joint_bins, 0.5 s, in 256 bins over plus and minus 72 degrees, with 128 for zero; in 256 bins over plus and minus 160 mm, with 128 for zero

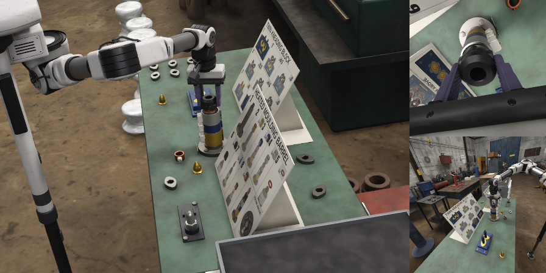R joints 69 111 -97 114 -73 75 161, 680 -99 176, 0 0 -100, -86 51 0, 50. Torso joints 674. Base. Camera 129 -1751 1166, 25 80 -54, 93 -36 -10

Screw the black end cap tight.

128 128 128 128 128 128 129 148 128 128 128 128
